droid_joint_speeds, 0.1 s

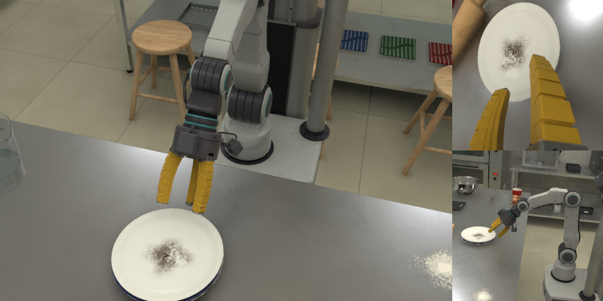R joints 2 -1 115 26 30, 501 -17 60, 65 -3 -76, -41 -85 -32, 59. Torso joints 265. Camera 1035 220 755, -69 -20 -69, -28 96 0

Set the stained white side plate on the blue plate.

[-0.01, -0.38, -0.11, 0.32, -0.02, 0.30, 0.000]
